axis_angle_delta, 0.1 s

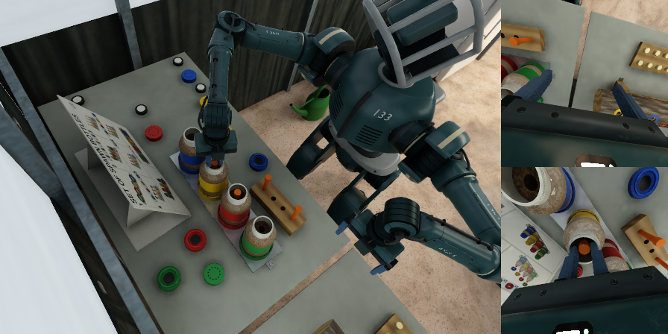R 498 -156 170, -1 0 -100, -91 41 0, 23. L 369 278 242, 0 0 -100, 0 100 0, 110. Base. Camera 798 262 996, -39 -36 -85, -80 59 12

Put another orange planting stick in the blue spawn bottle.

right position: -0.2 0.2 1.8; rotation: 0.46 0.66 0.59 0.1; gripper: 3.4
left position: 0.0 0.0 0.0
base: 0.0 0.0 0.0
